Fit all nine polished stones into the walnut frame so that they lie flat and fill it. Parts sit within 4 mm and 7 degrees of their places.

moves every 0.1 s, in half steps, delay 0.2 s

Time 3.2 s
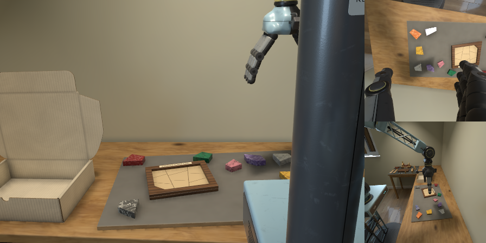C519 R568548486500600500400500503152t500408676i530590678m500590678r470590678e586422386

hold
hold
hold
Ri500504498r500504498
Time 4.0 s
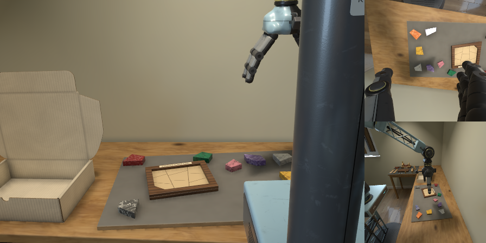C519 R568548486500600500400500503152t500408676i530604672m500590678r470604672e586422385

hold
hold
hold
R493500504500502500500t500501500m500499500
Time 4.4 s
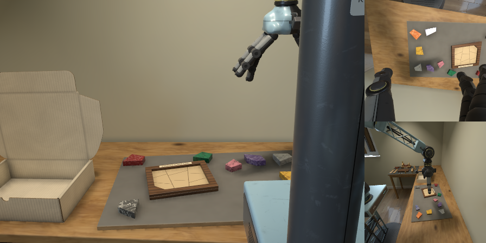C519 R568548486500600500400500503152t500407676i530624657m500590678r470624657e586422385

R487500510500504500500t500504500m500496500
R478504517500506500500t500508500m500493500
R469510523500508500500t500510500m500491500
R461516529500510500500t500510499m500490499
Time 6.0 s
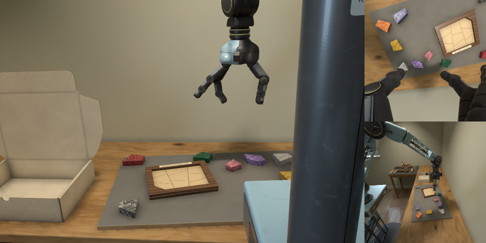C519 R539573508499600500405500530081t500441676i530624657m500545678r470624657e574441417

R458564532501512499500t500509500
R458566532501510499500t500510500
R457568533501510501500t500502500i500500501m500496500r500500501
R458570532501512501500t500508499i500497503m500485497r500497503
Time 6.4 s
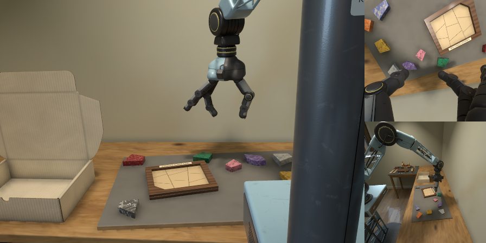C519 R530586515500600500408500538067t500451676i530624657m500542678r470624657e568451428

R458574532501512501500t500502500i500500501m500499500r500500501
R455576532503512500500m500502500
R458576532503510500500t500502500i500501499m500508501r500501499
R464568526501510501500t500502500
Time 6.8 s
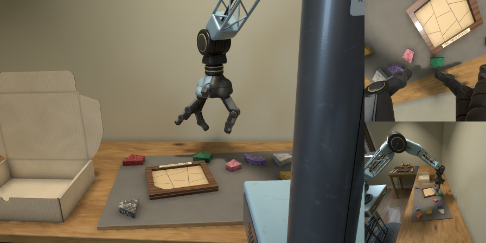C519 R521602522500600500411500546059t500455676i530624657m500537677r470624657e560463438

R472558523501508501500i500502498r500502498
R479542516501506501500
R486528509
R496512504
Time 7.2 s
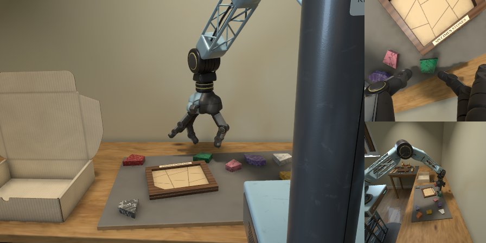C519 R514615527499600500414500552061t500456676i530622659m500541678r470622659e554475444

hold
R500498500
hold
R500500500
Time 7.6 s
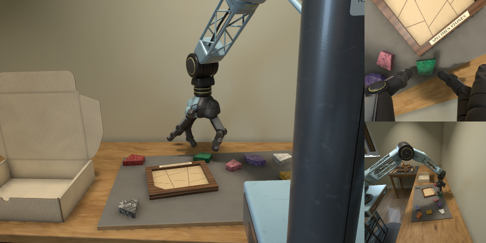C519 R513616528499600500415499552061t500456676i530622659m500541678r470622659e554476445

hold
R500510500t500503500i500502498m500498500r500502498
R499524499500502500500t500504500i500501499m500494500r500501499
R499536499t500501500i500502498m500499500r500502498
R500536500t500502500m500498500
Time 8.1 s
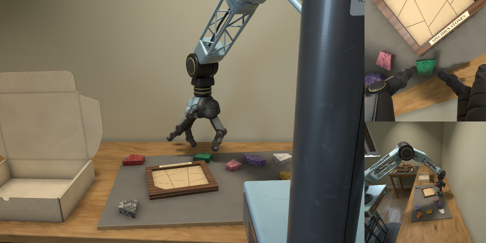C519 R513618528499600500415499552059t500457676i530622659m500540678r470622659e554477445

R500530500t500501500i500504496m500501500r500504496
R500522500
R500512500
Ri500503497r500503497
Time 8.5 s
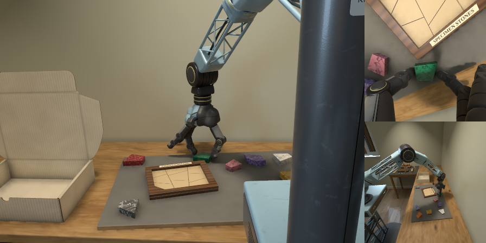C519 R513625528499600500415499553056t500459676i530622660m500538678r470622660e553481447

hold
hold
Rt500503500m500497500
Rt500505500m500495500
hold
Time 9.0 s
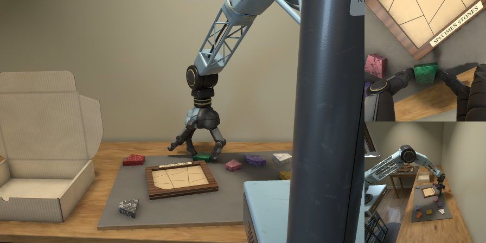C519 R513626528499600500415499553055t500460676i530621661m500538678r470621661e553481448

Rt500505500m500496500
Rt500501500m500499500
Rt500507498i500502498m500488497r500502498
Rt500515496i500499501m500476493r500499501
Rt500521494i500495504m500468489r500495504
R500492500i500493505m500470490r500493505
R500478500t500521494i500492506r500493506
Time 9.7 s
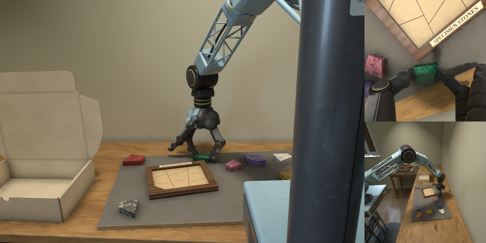C519 R513626528499600500415499553044t500464675i530619662m500532677r470619662e553481448

R501464499t500519495i500492505m500472491r500492505
R501456499500498500500t500518495i500492505m500474492r500493505
R500462497500492500500t500517495r500497502
R497476494500482500500i500493504m500475492
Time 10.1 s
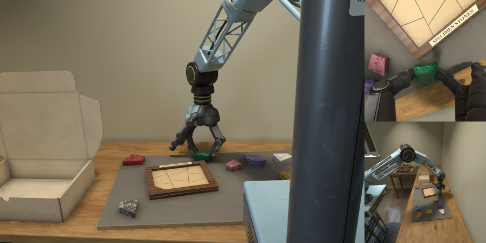C519 R513621528499600500415499552044t500465675i530609669m500532677r470608670e553478446

R496488487500468500500t500516496m500476493
R494492480500450500500i500495503
R493492476500436500500i500496502
R490492470500426500500
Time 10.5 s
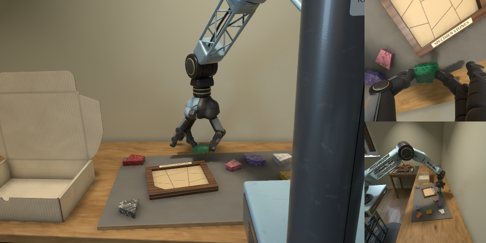C519 R512617526499600501407499536044t500465675i530601674m500532678r470606672e556475445

R488492469499422499500
R488492469499420499500
R488494469500418500500t500515496i500499500m500477493
R488496469499418501500
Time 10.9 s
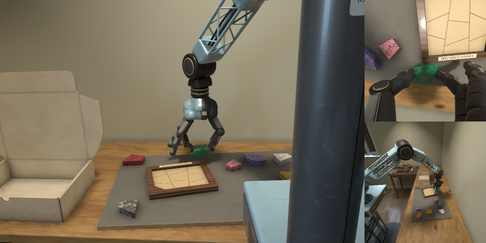C519 R510615520499600500402499482044t500465675i530598675m500532678r470606672e561473444

R488498469499420501500i500498500
R490500470499420501500i500498501
R491502469500420500500
R490502468500420500500
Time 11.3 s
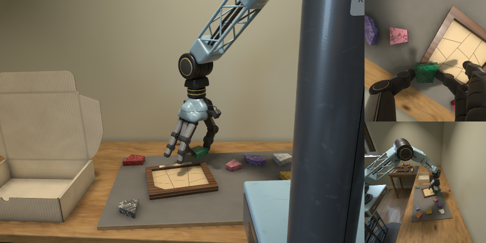C519 R507614513499600500429499430044t500465675i530596676m500532678r470606672e568472445

R490502470500426500500
R490502476497436500500
R493502482497452500500
R496502487500468500500
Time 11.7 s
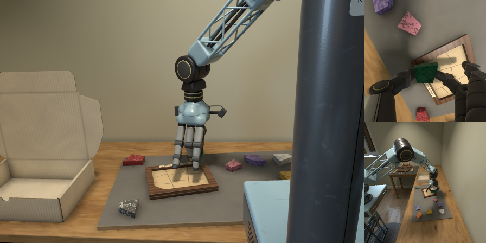C519 R505615507500600500478500402044t500465675i530595676m500532678r470606672e572473446

R497502492500482500500
hold
hold
R503500500500500500500
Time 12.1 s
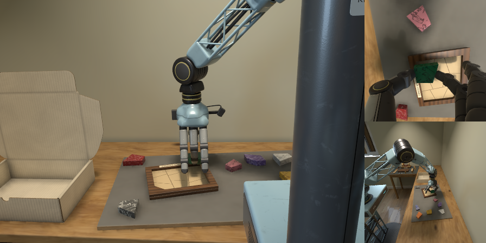C519 R504615505500600499499499400044t500465675i530595676m500532678r470606672e573474446

hold
R500502500
R500506500
R499510499
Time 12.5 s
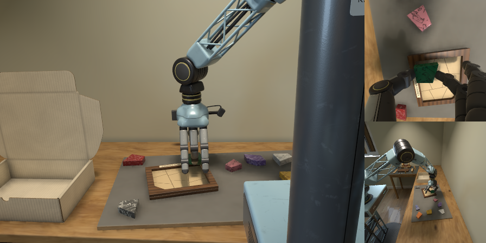C519 R504616505500600499500499400044t500465675i530595676m500532678r470606672e573474447

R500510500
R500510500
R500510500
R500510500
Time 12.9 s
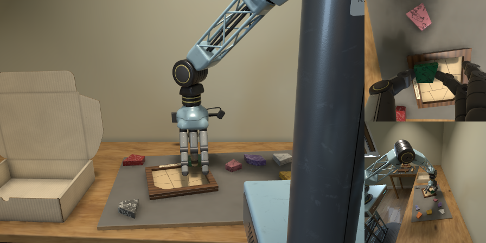C519 R504618505500600499499499400044t500465675i530595676m500532678r470606672e573475447

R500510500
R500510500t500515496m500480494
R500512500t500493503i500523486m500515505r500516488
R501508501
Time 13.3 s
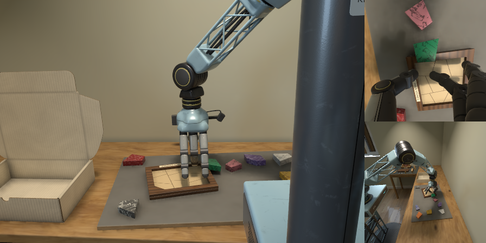C519 R504620505500600499499499400012t500477672i530595676m500512672r470606672e572477448

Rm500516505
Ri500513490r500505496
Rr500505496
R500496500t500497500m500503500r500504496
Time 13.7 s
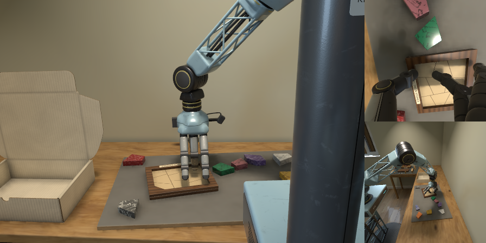C519 R504622505500600499499499400036t500469676i530617663m500529678r470620661e572477448

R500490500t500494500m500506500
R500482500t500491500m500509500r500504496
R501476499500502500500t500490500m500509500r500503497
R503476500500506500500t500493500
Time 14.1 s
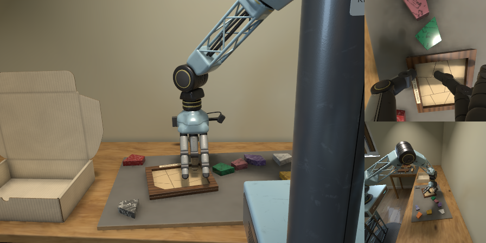C519 R504620505500600499499499400045t500465676i530625657m500534678r470621661e573476448

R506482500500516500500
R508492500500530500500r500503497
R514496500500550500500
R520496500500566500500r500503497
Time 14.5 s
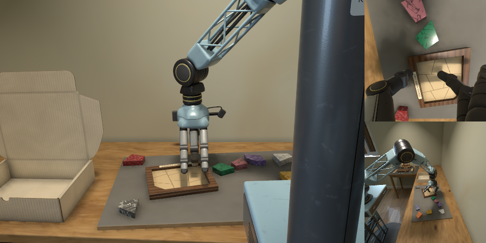C519 R505616505500600499491499400060t500457676i530625657m500541678r470620661e573473446

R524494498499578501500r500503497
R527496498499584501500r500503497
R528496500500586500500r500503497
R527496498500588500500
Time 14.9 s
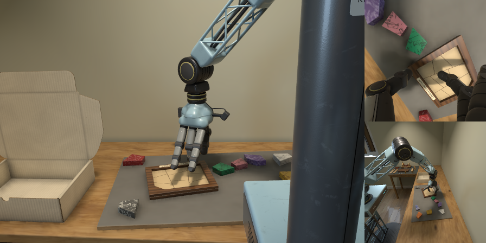C519 R509615505499600499444498417061t500457676i530625657m500541678r470618663e570468442

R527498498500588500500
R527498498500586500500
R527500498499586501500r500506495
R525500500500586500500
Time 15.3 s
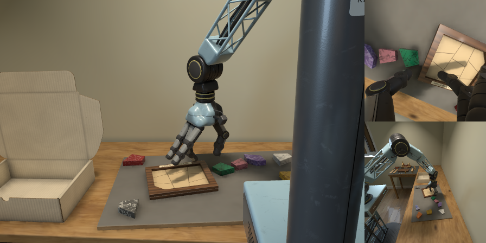C519 R515615504498600500405498468061t500457676i530625657m500541678r470616665e565463438

R528502500500586500500
R525504497501586501500r500505496
R527504498501586501500r500505496
R524504498500582500500r500505496
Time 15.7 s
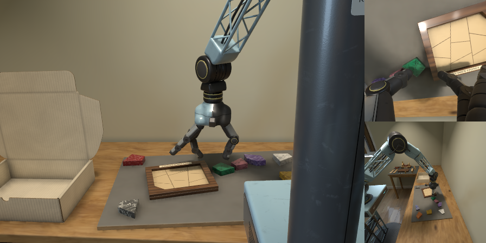C519 R521615504497600501405497531061t500457676i530625657m500541678r470618663e560459435

R521504498500572500500r500504496
R517504497501556499500
R511502500501538499500r500503497
R506502500500522500500
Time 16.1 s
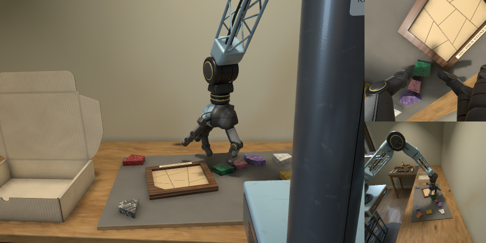C519 R526616504498600503437496578061t500457676i530625657m500541678r470622659e554458432

Rr500505496
R503500500500502500500
Rr500502498
R500500500
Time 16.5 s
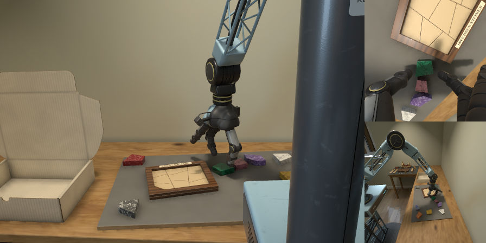C519 R527617504498600503449496586061t500457676i530625657m500541678r470624658e553458431

R500506500t500501500
R500518500t500504499i500499501m500495499r500498502
R500530500t500501500i500500499m500499500r500500499
R501536501t500502500i500500499m500498500r500499500
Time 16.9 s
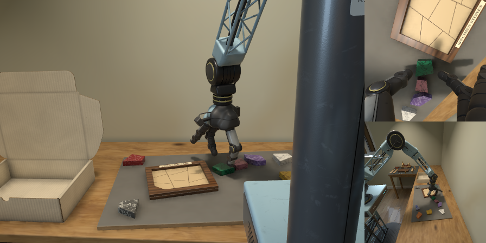C519 R527618504498600504449496586060t500457676i530625657m500541678r470625657e553459432

R501532501t500500501i500502498m500500501r500501499
R500524500i500505496
R500514500
R500506500i500502498
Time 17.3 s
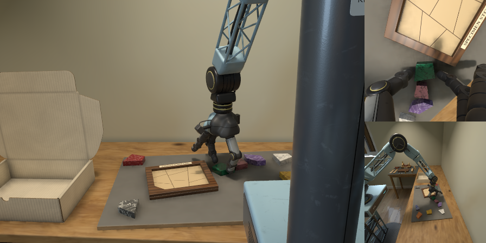C519 R527624504498600503449496586057t500459676i530621660m500539678r470625657e552463435

hold
hold
Rt500504500m500496500
Rt500506500m500494500
Rt500506499
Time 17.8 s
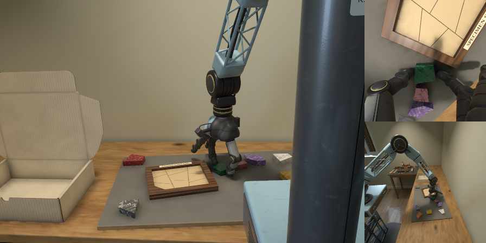C519 R527626504498600504449496586055t500459676i530625657m500538678r470625657e552463436

Rt500503499m500499499
Rt500506498i500498502m500491497r500498502
Rt500512497i500493506m500480494r500493506
Rt500519495m500471491r500493506
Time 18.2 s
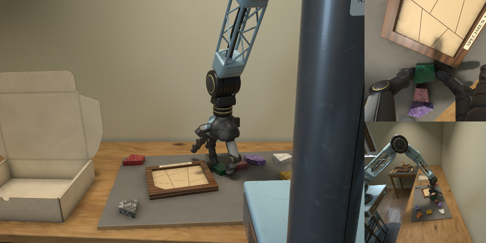C519 R527626504498600504449496586047t500463676i530624657m500534678r470624657e552463436

Ri500492506m500472491r500492506
R500494500t500520494i500492506r500492506
R500482500t500518495i500492506m500474492r500492506
R499466499i500492505m500475492r500492505
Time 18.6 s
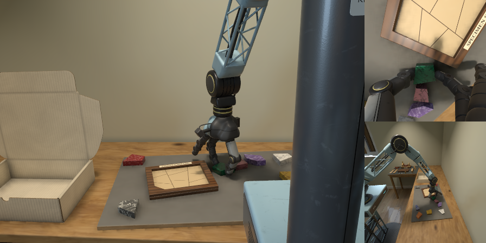C519 R527626504498600504449496586044t500464676i530615665m500532677r470615665e552463436

R499456499500502500500t500517496i500492505m500476493r500492505
R482456499500514500500t500516496i500492505r500492505
R443466501500544500500i500492505r500492505
R408478500500566500500i500494503m500477493r500493504
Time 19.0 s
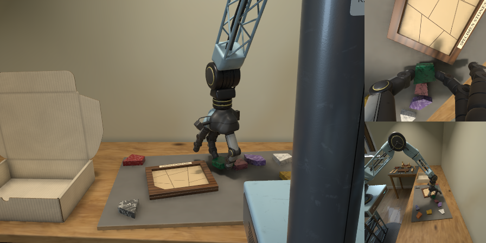C519 R526618504498600504453496588044t500465676i530605672m500532678r470605671e551459432

R398492501499572499500t500515496i500497501r500496502
R412504501500566500500i500498501
R449506501500540500500i500497501r500498501
hold
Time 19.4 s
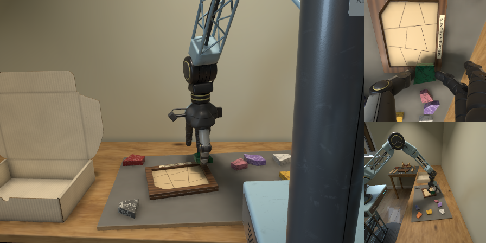C519 R507616505500600504499496600044t500465676i530599675m500532678r470599675e533462427

hold
R503500500i500498501r500499500
R500502500
R501504501
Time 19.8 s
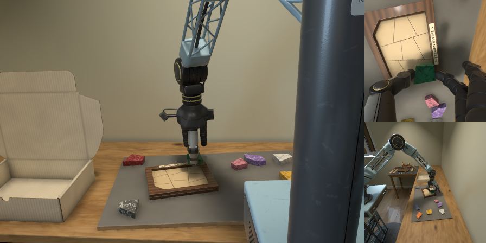C519 R504616505500600504505496600044t500465676i530596676m500532678r470597676e531462426

R504508501501500501500r500498501
R503510500
R501510499
R500510500499498501500
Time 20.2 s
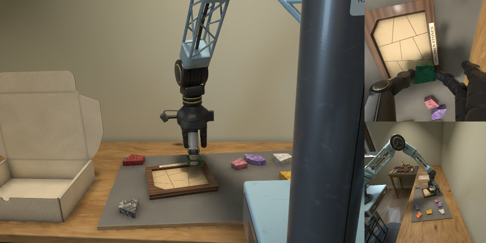C519 R505618505500600504505496600044t500465676i530594677m500532678r470595676e531463427

R500510500
R501510501500500500500
R500510500
R500510500
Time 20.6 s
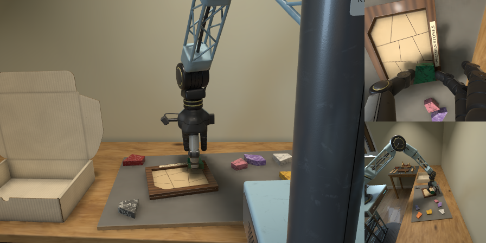C519 R505620505499600504505496600044t500465676i530594677m500532678r470595677e531465428

R501508501
hold
R501500501
hold
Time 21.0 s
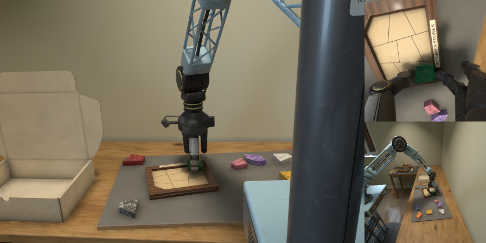C519 R505622505500600504505496600044t500465676i530594677m500532678r470595677e531466429

hold
hold
R501502499t500508498m500487497
Rt500501500m500499500
Rt500499500m500501500
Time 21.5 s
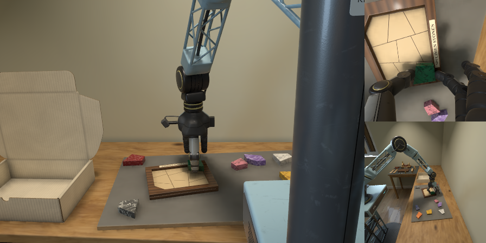C519 R505622505500600504505496600045t500464676i530594677m500533678r470595677e531466429

R501494501
R500484500t500499500
R500474500t500499500m500500499
R501466499500498500500t500496500i500509496m500505500r500509496
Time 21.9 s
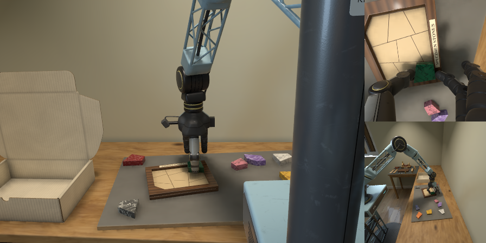C519 R505621505500600504505496600048t500463676i530594677m500534678r470595677e531465429

R506462500500496500500t500492500i500517491m500508500r500517491
R518474504500488500500t500493500i500522486m500507501r500517490
R535488507500476500500i500518487r500513491
R562498513497458500500i500513490m500502500r500511491
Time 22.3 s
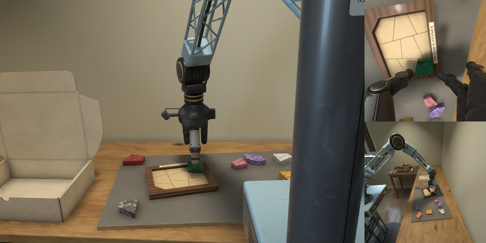C519 R507614505499600504501496600060t500457676i530610668m500540678r470609669e534461427

R585498516497442500500i500508494r500511491
R604500520499430499500
R611500521500424500500i500501499r500505496
R613502521497424500500
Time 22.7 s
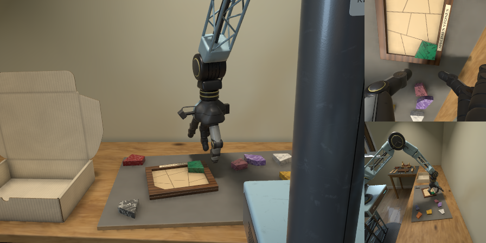C519 R523614509499600503462497592063t500455676i530624658m500542678r470622659e549459431

R613504521497422500500i500502498
R613506521499420499500
R616506521499420499500
R618508523499420499500
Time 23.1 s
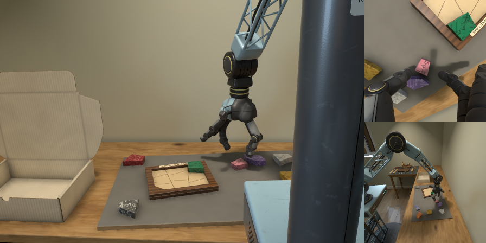C519 R547615513498600501417498556064t500455676i530622659m500542678r470624657e572460437

R618510523500420500500
R605512521501426499500
R588512516501438499500
R561510512500456500500
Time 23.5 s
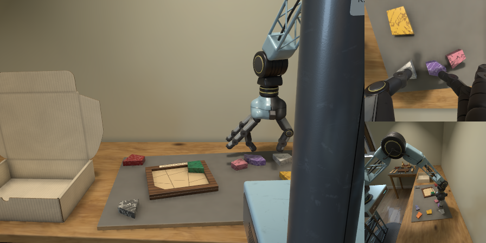C519 R571617517499600500400499502064t500455676i530622659m500542678r470624657e594464439

R543506508500472500500
R521504504501486499500
hold
hold
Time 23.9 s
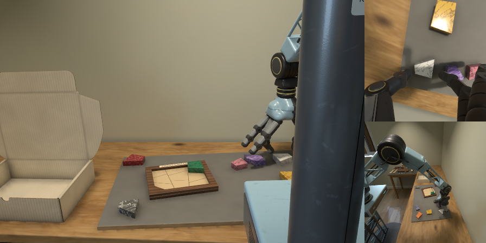C519 R581618519499600500403499477064t500455676i530622659m500542678r470624657e603467439

R500500500500500500500
hold
hold
R500508500t500501500m500499500
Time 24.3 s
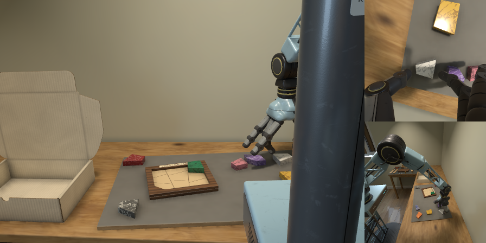C519 R581618519499600500403499477064t500455676i530622659m500542678r470624657e603467439

R500516500t500502500i500502498m500497500
R500526500t500505499i500500499m500492499r500497503
R500532500t500501500i500503497m500499500r500500499
R501528499i500505496
